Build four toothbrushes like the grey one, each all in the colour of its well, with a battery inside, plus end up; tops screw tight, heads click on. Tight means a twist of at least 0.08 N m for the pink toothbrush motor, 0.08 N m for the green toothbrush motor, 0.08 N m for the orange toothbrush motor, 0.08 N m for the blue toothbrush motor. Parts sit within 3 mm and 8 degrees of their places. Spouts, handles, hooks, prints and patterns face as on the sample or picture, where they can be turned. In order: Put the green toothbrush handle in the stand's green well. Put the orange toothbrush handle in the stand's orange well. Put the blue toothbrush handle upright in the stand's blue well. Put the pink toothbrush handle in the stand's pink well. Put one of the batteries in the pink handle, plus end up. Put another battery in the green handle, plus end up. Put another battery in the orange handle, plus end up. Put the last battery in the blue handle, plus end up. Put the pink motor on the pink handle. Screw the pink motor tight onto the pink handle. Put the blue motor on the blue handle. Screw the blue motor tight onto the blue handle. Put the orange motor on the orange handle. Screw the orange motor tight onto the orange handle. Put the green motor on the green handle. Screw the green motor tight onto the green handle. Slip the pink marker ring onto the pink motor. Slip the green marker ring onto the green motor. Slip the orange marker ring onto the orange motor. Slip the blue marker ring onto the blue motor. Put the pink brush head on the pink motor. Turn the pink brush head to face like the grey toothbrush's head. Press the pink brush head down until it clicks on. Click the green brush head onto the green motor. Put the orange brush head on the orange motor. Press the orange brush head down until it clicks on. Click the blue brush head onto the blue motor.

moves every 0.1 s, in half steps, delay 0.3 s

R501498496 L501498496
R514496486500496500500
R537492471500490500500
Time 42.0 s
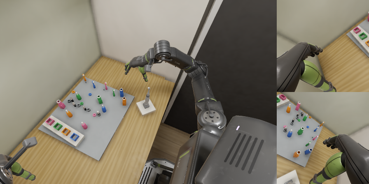C554 R501636376501600500410501543096t515488623i521606624m504606625r487607622l472604602e584630382 L403636266499600500590501457096t515512623i521394624m504394625r487393622l472396602e453646217

R562486453502484500500
R581484436502478500500
R590484429500474500500
R592484430498474500500
R576486439498478500500
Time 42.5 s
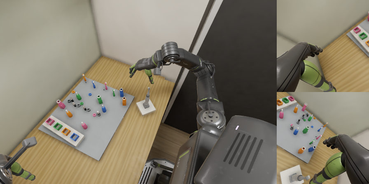C554 R513635367500600501406500533096t515488623i521606624m504606625r487607622l472604602e598625380 L403636266499600500590501457096t515512623i521394624m504394625r487393622l472396602e453646217

R558488455500482500500
R535492473
R514496488498496500500
hold
hold
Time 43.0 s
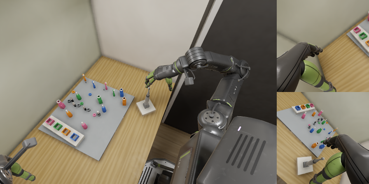C554 R531632353500600501401500516096t515488623i521606624m504606625r487607622l472604602e623612367 L403635266499600500590501457096t515512623i521394624m504394625r487393622l472396602e453646217

L502498498
hold
hold
R503494494
hold
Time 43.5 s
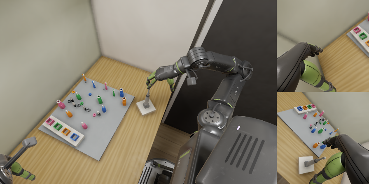C554 R531632353500600500401500515096t515488623i521606624m504606625r487607622l472604602e623612366 L403636266499600500590501457096t515512623i521394624m504394625r487393622l472396602e453646217

hold
hold
R501494496 L501494496
R501482496e500486502 L501480496e500484500
R502466498e502468500 L503466496e500468500
R500456498e502456498 L503456496e500458498
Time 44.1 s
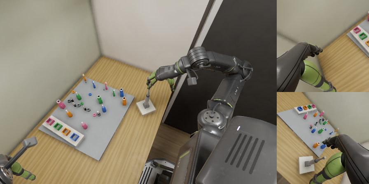C554 R531631353500600500401500515096t515488623i521606624m504606625r487607622l472604602e623612367 L403635266499600500590501457096t515512623i521394624m504394625r487393622l472396602e453646217

R501462496e502462498 L501464496e500464498
R501476496e502476498 L501476496e500478500
Re502492500
hold
hold
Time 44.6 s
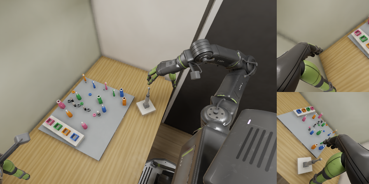C554 R531623353500600500401500515096t515488623i521606624m504606625r487607622l472604602e623604366 L403627266499600500590501457096t515512623i521394624m504394625r487393622l472396602e453637217

hold
hold
B501499497
B503498490
B506495479
B509492467
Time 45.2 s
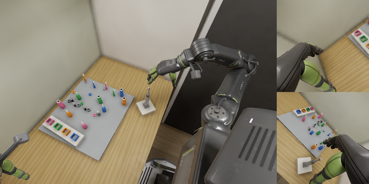C554 R531623353500600500401500515096t515488623i521606624m504606625r487607622l472604602e623604366 L403627266499600500590501457096t515512623i521394624m504394625r487393622l472396602e453637217

B512489456
B515487447
L502498502 B517485439
B519484433
B520482428
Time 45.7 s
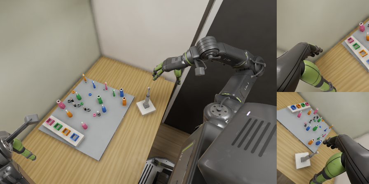C554 R541622361500600500403500526096t515488623i521606624m504606625r487607622l472604602e636604364 L403627289499600501585501447096t515512623i521394624m504394625r487393622l472396602e447637238

B520481423
B520480421
B521481421
B521481423
B520482426
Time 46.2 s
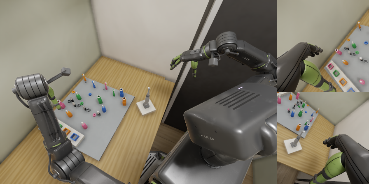C554 R566623376500600500414500551096t515488623i521606624m504606625r487607622l472604602e659604353 L415627343500600500567500426096t515512623i521394624m504394625r487393622l472396602e444637284

B519483431
B518484436
B515486445
B512489454
R499496494 B510492464
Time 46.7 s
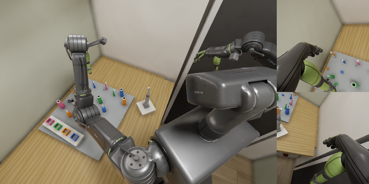C554 R596623384500600500431500573096t515488623i521606624m504606625r487607622l472604602e679604336 L442627394500600500544500410096t515512623i521394624m504394625r487393622l472396602e452637328

B507494475
B504497486
hold
hold
hold
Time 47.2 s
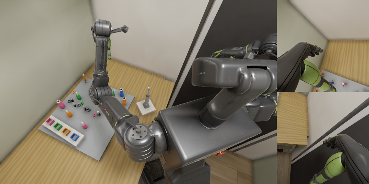C554 R612622384500600500442500582096t515488623i521606624m504606625r487607622l472604602e686604327 L461627416500600500531501405096t515512623i521394624m504394625r487393622l472396602e460637346

hold
hold
hold
hold
hold
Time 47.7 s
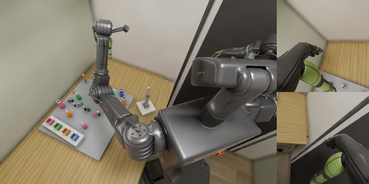C554 R612622384500600500442500582096t515488623i521606624m504606625r487607622l472604602e686604327 L461627416500600501531501405096t515512623i521394624m504394625r487393622l472396602e460637346

hold
Li499500500m500505500r500501500
Li497500500m500529496r500518501l500505503
Li495500500m501553477r501547490l503533506
Li495500500m502553460r502563461l507560489
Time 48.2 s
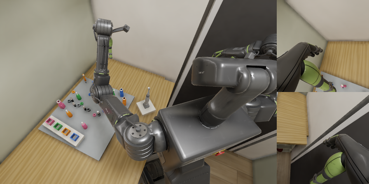C554 R613622384500600500442500582096t515488623i521606624m504606625r487607622l472604602e686604327 L461627416500600501531501405096t515512623i521394624m504395625r487393622l472396602e460637346

Lm502532455r502545449l507558460
Lr501519457l502530454
Lm500501489l501506471
Lm500501496r501500494l500499489
Lr501500498l501500496
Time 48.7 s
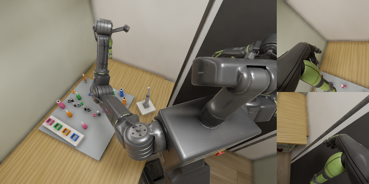C554 R613622384500600500442500582096t515488623i521606624m504606625r487607622l472604602e686604327 L461627416500600501531501405072t515512623i515395624m506456578r489460574l478463572e460637346

L501506492t500491502i500515502r500500498l501500497
L509526483t500488502i500517502
L517552470500498500500t500488501i500515501
L523574457t500489500i500511500
L528588450500498500500t500491500i500511500
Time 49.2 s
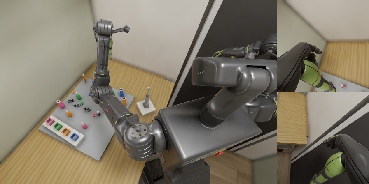C554 R613622384500600500442500582096t515488623i521606624m504606625r487607622l472604602e686604327 L462629415500600501531501405059t515505625i515407626m506457574r490460566l479461560e460640345

L531594446500496500500t500490500i500511500
L533598445t500490500i500504500
L533596446498498498500t500491500i500505500
L531596448498498498500t500491500
L528594452498498500500t500493499i501512498l500500499
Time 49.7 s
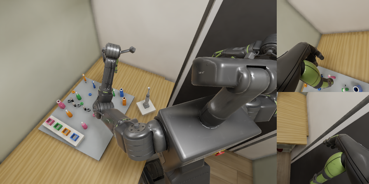C554 R613622384500600500442500582096t515488623i521606624m504606625r487607622l472604602e686604327 L470653402499600501533501406035t515489625i515423626m506457574r490460566l479461560e461662332

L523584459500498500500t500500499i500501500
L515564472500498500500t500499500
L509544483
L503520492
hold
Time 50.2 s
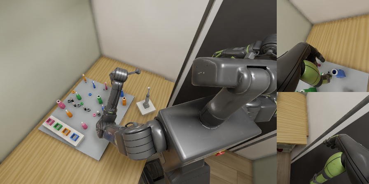C554 R613622384500600500442500582096t515488623i521606624m504606625r487607622l472604602e686604327 L477676391500600501535501406025t515482624i515427625m506457574r490460566l479461559e465677314

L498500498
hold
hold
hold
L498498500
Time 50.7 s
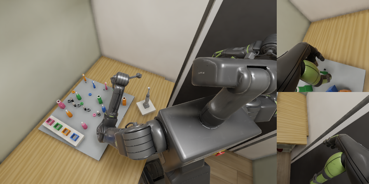C554 R613622384500600500442500582096t515488623i521606624m504606625r487607622l472604602e686604327 L478679390500600500535500406025t515481625i515426626m506457574r490460566l479461559e465679311

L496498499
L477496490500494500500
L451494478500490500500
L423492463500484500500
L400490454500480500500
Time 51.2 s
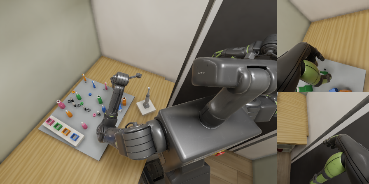C554 R613622384500600500442500582096t515488623i521606624m504606625r487607622l472604602e686604327 L476679390500600500537500407025t515481625i515426626m506457574r490460566l479461559e465678311

L392492450500476500500
L394496453500478500500
L415506462500482500500
L441514474500486500500
L470514487
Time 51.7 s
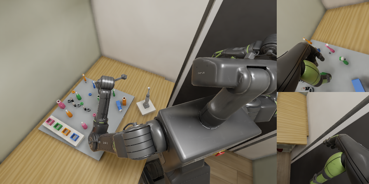C554 R612622384500600500442500582096t515488623i521606624m504606625r487607622l472604602e686604327 L451677379500600500553500415025t515481625i515426626m506457574r490460566l479461559e456676299

hold
L498500498
hold
Ll500500501
hold
L500504500t500494500i500506500
